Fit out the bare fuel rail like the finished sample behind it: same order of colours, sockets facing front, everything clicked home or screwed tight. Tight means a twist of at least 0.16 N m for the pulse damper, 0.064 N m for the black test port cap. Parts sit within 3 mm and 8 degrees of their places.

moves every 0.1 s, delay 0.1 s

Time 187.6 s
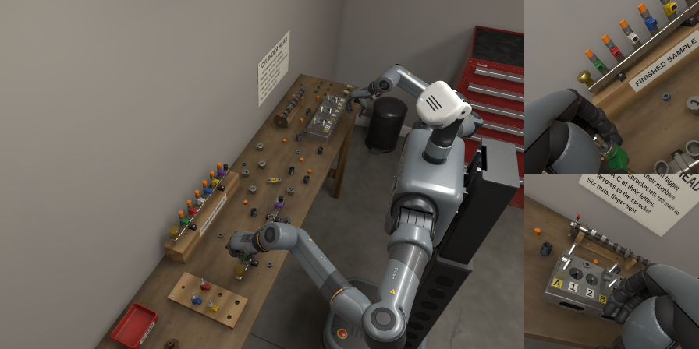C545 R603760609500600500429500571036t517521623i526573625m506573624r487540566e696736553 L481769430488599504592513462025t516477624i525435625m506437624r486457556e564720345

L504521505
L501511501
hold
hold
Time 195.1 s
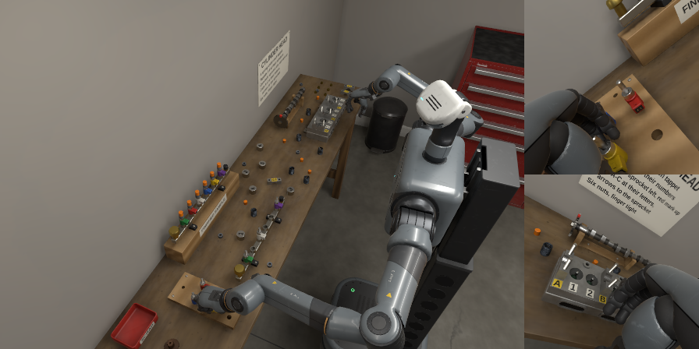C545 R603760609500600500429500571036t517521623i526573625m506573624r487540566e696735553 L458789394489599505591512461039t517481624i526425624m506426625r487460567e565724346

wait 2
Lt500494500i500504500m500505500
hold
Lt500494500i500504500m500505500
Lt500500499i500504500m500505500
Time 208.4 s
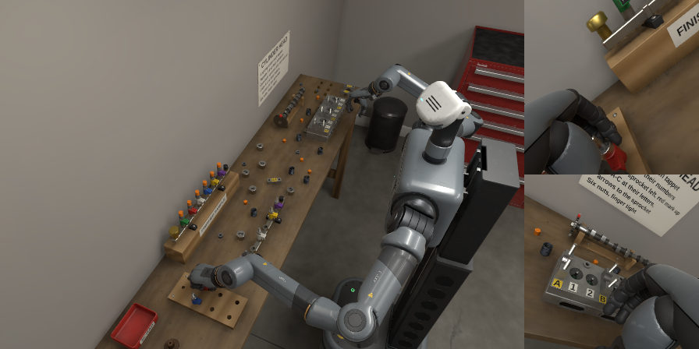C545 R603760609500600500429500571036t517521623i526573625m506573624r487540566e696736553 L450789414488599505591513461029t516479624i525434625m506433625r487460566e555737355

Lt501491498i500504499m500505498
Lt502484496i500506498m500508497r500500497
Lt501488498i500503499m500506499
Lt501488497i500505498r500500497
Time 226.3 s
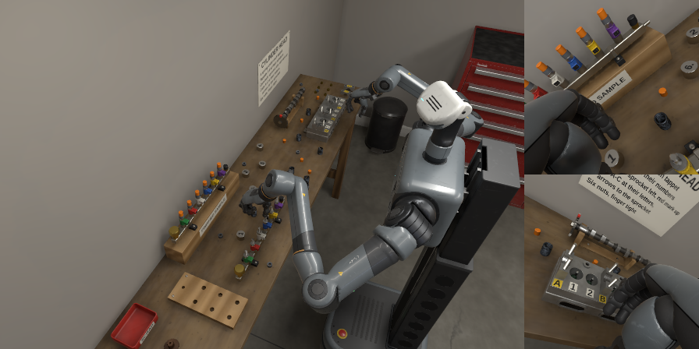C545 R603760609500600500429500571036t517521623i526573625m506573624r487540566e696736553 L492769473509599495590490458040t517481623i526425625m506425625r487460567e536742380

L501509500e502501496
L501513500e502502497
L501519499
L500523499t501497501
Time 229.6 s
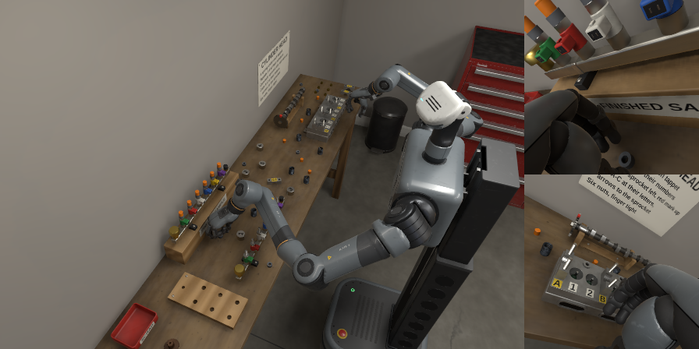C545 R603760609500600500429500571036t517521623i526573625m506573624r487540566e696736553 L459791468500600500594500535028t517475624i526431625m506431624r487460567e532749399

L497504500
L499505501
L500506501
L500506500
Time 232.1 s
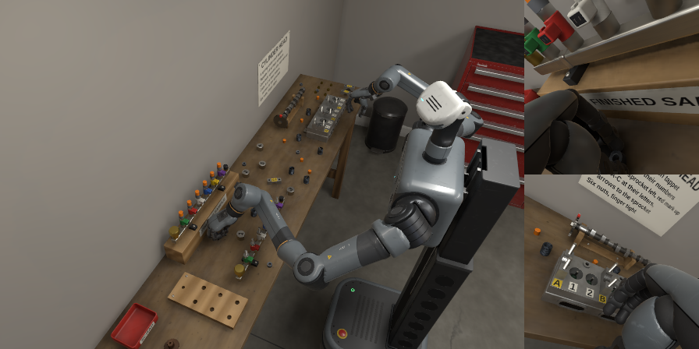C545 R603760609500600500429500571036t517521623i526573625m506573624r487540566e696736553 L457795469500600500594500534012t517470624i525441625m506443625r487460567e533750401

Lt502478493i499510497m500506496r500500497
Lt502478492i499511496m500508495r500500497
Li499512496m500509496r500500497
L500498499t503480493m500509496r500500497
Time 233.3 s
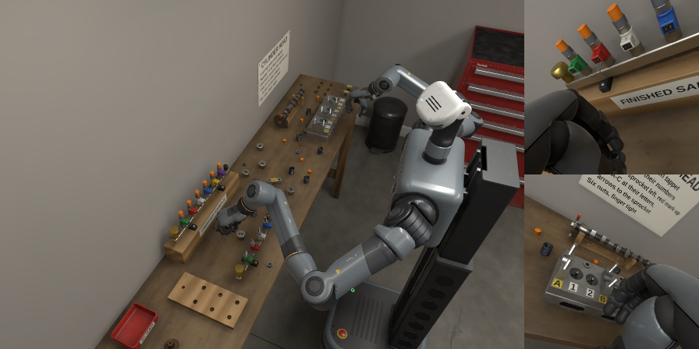C545 R603760609500600500429500571036t517521623i526573625m506573624r487540566e696736553 L471776459499600500600501506008t516466623i525441625m506443624r487459558e538744377

L531476480500518499500r500498499
L531480479500518499500
L527492481500514500500
L521504485500510500500
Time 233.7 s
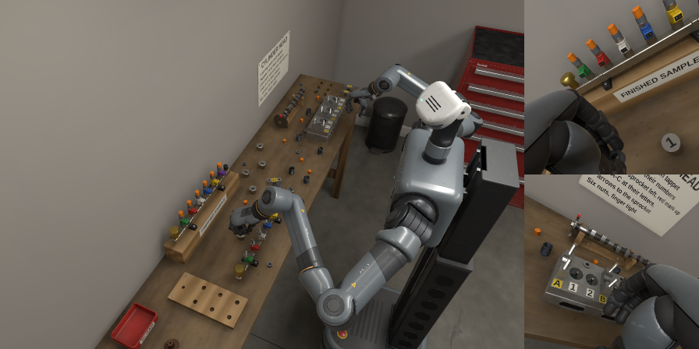C545 R603760609500600500429500571036t517521623i526573625m506573624r487540566e696736553 L483767451499600501599501484008t516466623i525441625m506443624r486457556e545738364

L512506492500505499500
hold
hold
hold
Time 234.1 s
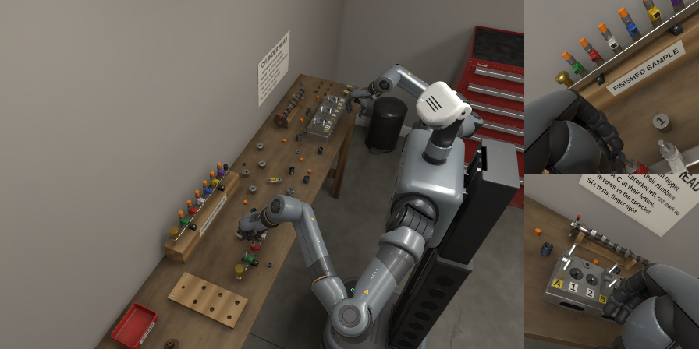C545 R603760609500600500429500571036t517521623i526573625m506573624r487540566e696736553 L488768446499600501597501475008t516466623i525441625m506443624r486457556e551735357

L500501500
L500502500
L500504500499500499500
L500505500
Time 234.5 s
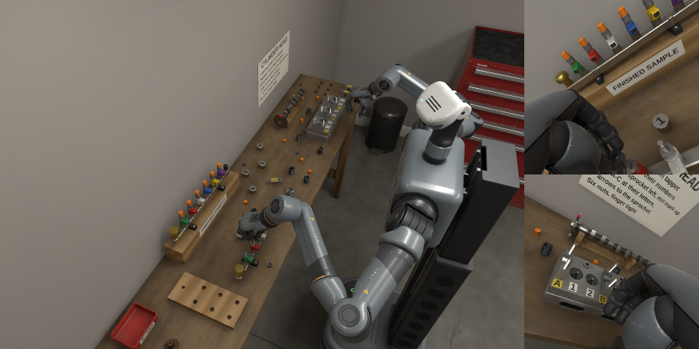C545 R603760609500600500429500571036t517521623i526573625m506573624r487540566e696736553 L488768447500600501597501475008t516466623i525441625m506443624r486457556e551735358

L500506500
L500506500
L500506499t504480493
L500506499
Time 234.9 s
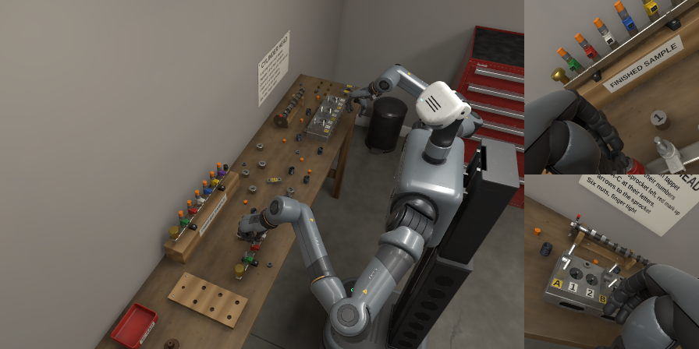C545 R603760609500600500429500571036t517521623i526573625m506573624r487540566e696736553 L488771447500600500597499475008t516466623i525441625m506443624r486457556e551736358

L500506500
L500505500
L500505500
L500506500
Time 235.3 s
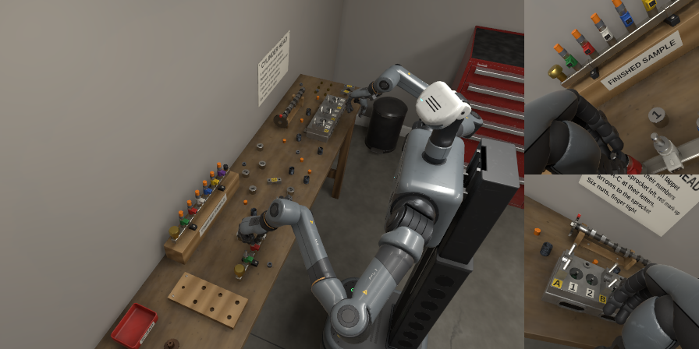C545 R603760609500600500429500571036t517521623i526573625m506573624r487540566e696736553 L488773446500600500597499475008t517467624i525441625m506443624r486457556e552737358

L500506500
L500506500
L500500500
hold
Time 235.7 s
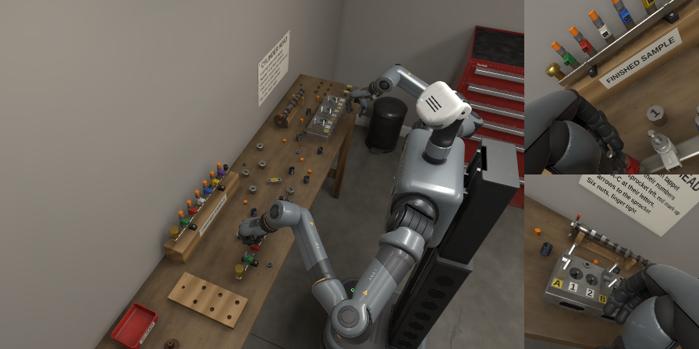C545 R603760609500600500429500571036t517521623i526573625m506573624r487540566e696736553 L488775447500600500597500475008t517467624i525441625m506443624r486457556e552738358

hold
hold
hold
hold
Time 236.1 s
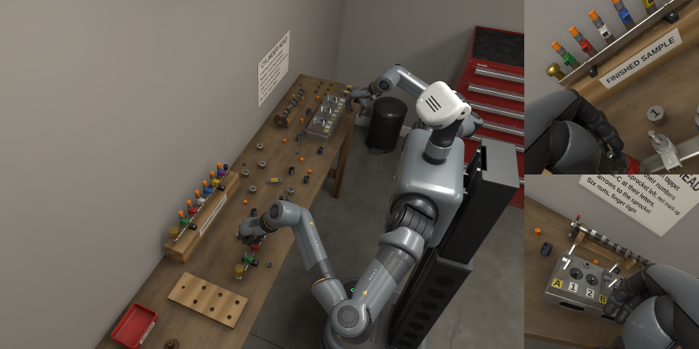C545 R603760609500600500429500571036t517521623i526573625m506573624r487540566e696736553 L488775447500600500597500475008t517467624i525441625m506443624r486457556e552738358

Lt503481494
Lt501491497i499506498m500504498
L500499500t500500499i500499500m500499500
Lt500501500
L500499500t500501500i500498500m500498500
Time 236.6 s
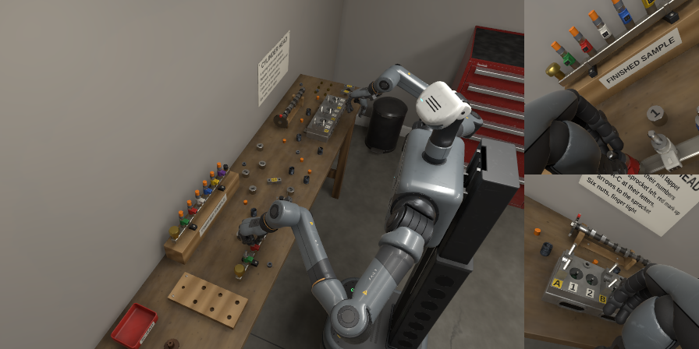C545 R603760609500600500429500571036t517521623i526573625m506573624r487540566e696736553 L488775447501600500597499475010t517468624i525440625m506443624r486457556e552738358

L500498500t500501500i500498500m500498500
L500495500500501500500t500502500i500497500m500497500
L501487498500503501500t500508500i501491500m500490500r500502504
L502481496499506502500t500506500i501493500r500501505
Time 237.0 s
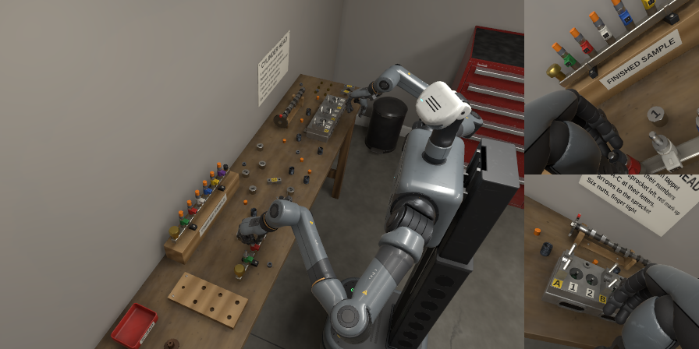C545 R603760609500600500429500571036t517521623i526573625m506573624r487540566e696736553 L488773446500600500596500474017t517471624i525437625m506439624r486457556e552736357

L504484494498511503500r500501505
L506490493497515504500r500501505
L507495492497517504500r500501505
L507498491497518504500r500501504
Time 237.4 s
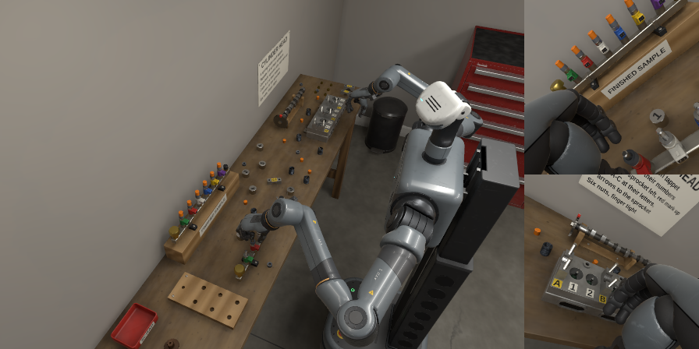C545 R603760609500600500429500571036t517521623i526573625m506573624r487540566e696736553 L490767444496600497592503460029t516476624i526431625m506431624r487459562e554731354

L507499490497518504500
L508500490497518504500
L508503492497518504500
L507507493497518504500
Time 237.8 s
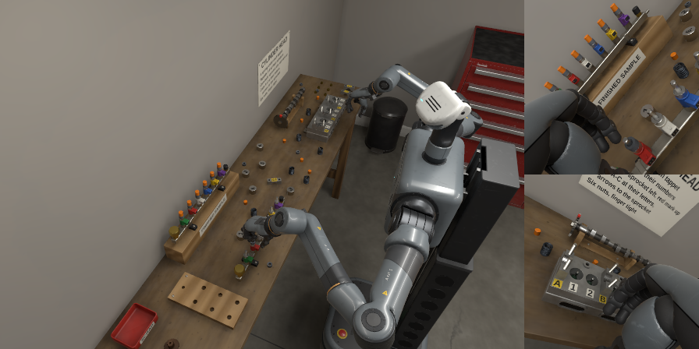C545 R603760609500600500429500571036t517521623i526573625m506573624r487540566e696736553 L493767439487599495575506434029t516476624i526431625m506431624r487460566e563720346

L506509494497518505500t500499500
L507510495497517504500
L507510497497517504500
L507510498497518504500
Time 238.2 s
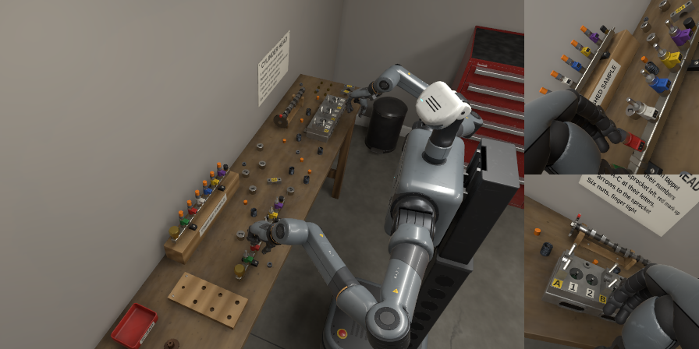C545 R603760609500600500429500571036t517521623i526573625m506573624r487540566e696736553 L495770437480598494557507418028t516475624i526431625m506431624r487460566e567716344

L508509499497518504500
L509508500497518505500
L511508500497518505500
L511508501497518504500
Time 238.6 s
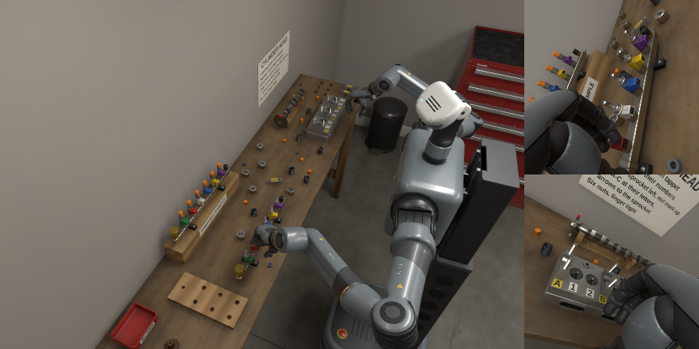C545 R603760609500600500429500571036t517521623i526573625m506573624r487540566e696736553 L498774437472596497532506405028t516475624i526431625m506431624r487460566e568709343

L509509501497518504500
L507510500497517504500
L505514499497516504500
L504519499498514503500
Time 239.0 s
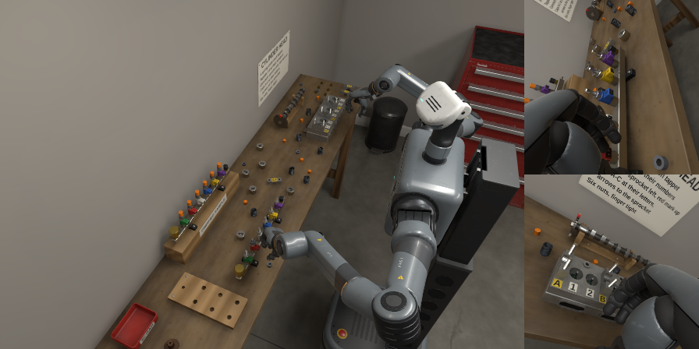C545 R603760609500600500429500571036t517521623i526573625m506573624r487540566e696736553 L502778437465594501505503400028t516475624i526431625m506431624r487460566e567702345

L502526500499509502500
L501530500
L501520500
hold
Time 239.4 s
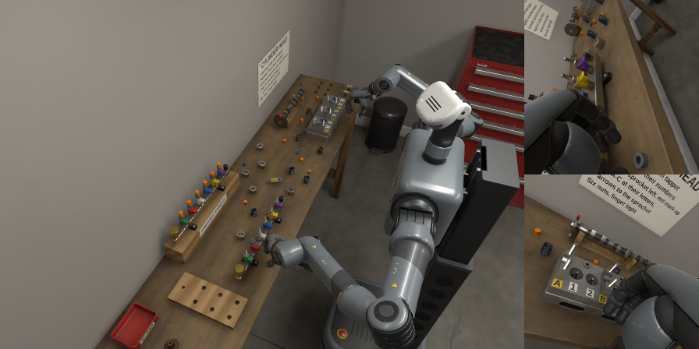C545 R603760609500600500429500571036t517521623i526573625m506573624r487540566e696736553 L503788437462593504491501400028t516475624i526431625m506431624r487460566e566713344

hold
L501500501
hold
hold
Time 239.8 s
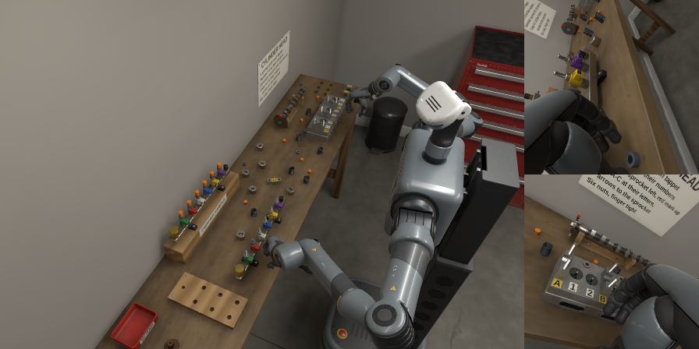C545 R603760609500600500429500571036t517521623i526573625m506573624r487540566e696736553 L503790437462593504491500400028t516475624i526431625m506431624r487460566e567715344

L499501506t500497500i500504500m500502500
L500502512t500491500i499506500m500508500
L500501509t500490500i499507500m500511500
Lt500495500i499507500m500505500
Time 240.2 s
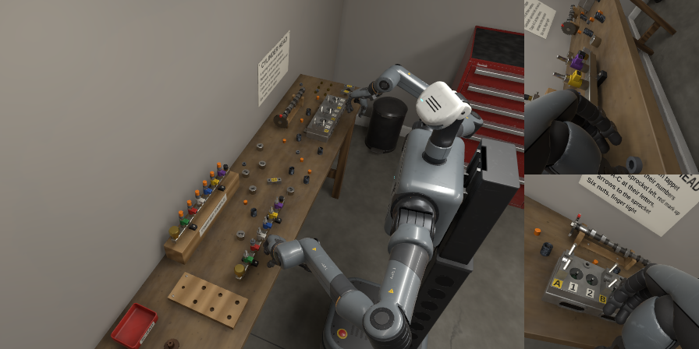C545 R603760609500600500429500571036t517521623i526573625m506573624r487540566e696736553 L503791440463593504491500400022t516472624i525434625m506434624r487460566e566719345

L500500500i500504500m500502500
Lt501495498i500504498m500502499
Lt500498500i500502499m500502500
Lt501496499i500504499m500502499
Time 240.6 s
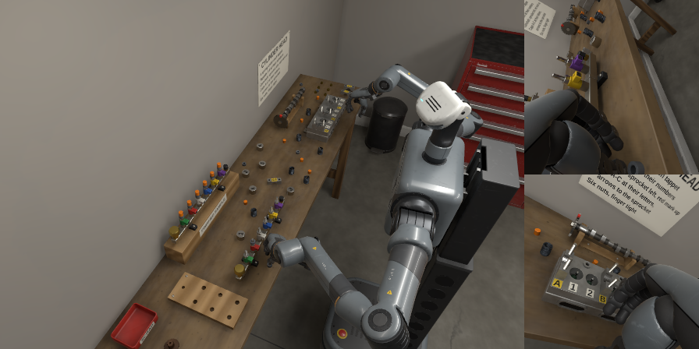C545 R603760609500600500429500571036t517521623i526573625m506573624r487540566e696736553 L503791441463593504491500400008t517465623i525441625m506440624r487460566e566720345

Lt501490497i499506499m500504498r500500497
L500502500t502483493i499509497m500508496
L500505499t500502501i500498501m500499501r500500501
L500506499t499508503i500496501
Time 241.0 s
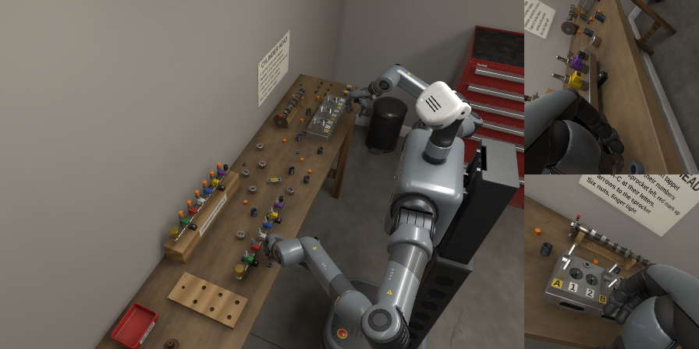C545 R603760609500600500429500571036t517521623i526573625m506573624r487540566e696736553 L503791441463593504491500400000t517457621i524446623m506446622r487460564e566720345

L501506500
L501506500
L500506500
L500505500
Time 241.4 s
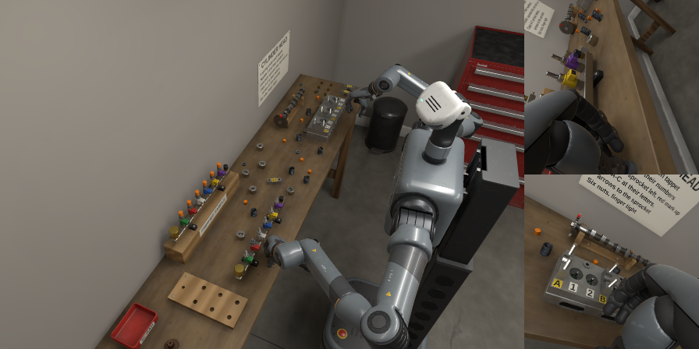C545 R603760609500600500429500571036t517521623i526573625m506573624r487540566e696736553 L503794440463593504491500400006t516464624i524442624m506442624r487460567e566723345

L500499499
L500499499t502501500
hold
hold
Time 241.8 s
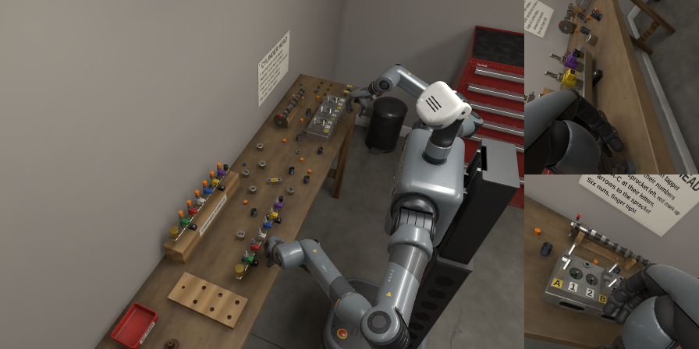C545 R603760609500600500429500571036t517521623i526573625m506573624r487540566e696736553 L503794440463593504491500400006t517464623i524442624m506442624r487460567e566723345

hold
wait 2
L499501500
L499501499t499500500
L499502494
